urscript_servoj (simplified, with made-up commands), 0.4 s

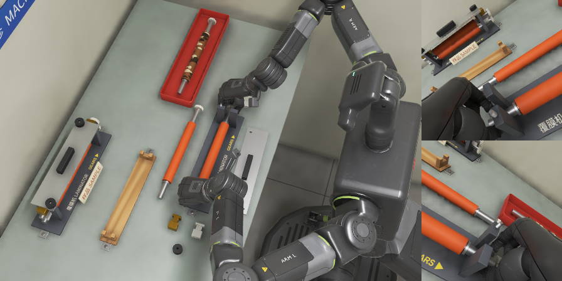R joints 119 51 -115 129 -126 64 -89, 467 -154 43, 0 11 -99, 100 0 0, 5, tips 16 32 125, 16 59 126, 7 45 62, -10 43 56, -22 42 51. L joints 123 50 -120 129 55 -62 93, 467 155 45, 0 -10 -99, -100 0 0, 5, tips 15 -32 124, 16 -58 126, 7 -45 63, -10 -43 56, -22 -41 51. Torso joints 181. Base. Camera 219 784 1456, 16 -49 -85, -95 -33 1
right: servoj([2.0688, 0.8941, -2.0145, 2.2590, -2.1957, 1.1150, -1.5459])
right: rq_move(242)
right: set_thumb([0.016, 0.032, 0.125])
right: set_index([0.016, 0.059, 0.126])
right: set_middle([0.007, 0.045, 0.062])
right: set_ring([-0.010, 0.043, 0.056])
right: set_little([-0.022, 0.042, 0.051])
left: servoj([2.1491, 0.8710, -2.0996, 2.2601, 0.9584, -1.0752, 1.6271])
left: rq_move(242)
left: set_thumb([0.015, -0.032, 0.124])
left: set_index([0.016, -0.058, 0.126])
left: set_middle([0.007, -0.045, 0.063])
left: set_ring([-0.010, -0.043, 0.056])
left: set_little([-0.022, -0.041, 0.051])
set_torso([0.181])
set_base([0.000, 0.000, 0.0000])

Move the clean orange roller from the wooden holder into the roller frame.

right: servoj([2.0783, 0.8956, -2.0091, 2.2608, -2.1795, 1.1202, -1.5524])
right: rq_move(228)
right: set_thumb([0.015, 0.028, 0.125])
right: set_index([0.016, 0.061, 0.126])
right: set_little([-0.022, 0.042, 0.050])
left: servoj([2.1598, 0.8667, -2.0943, 2.2613, 0.9760, -1.0874, 1.6190])
left: rq_move(229)
left: set_thumb([0.015, -0.028, 0.124])
left: set_index([0.016, -0.062, 0.126])
left: set_little([-0.021, -0.041, 0.051])
set_base([0.000, 0.000, 0.0002])
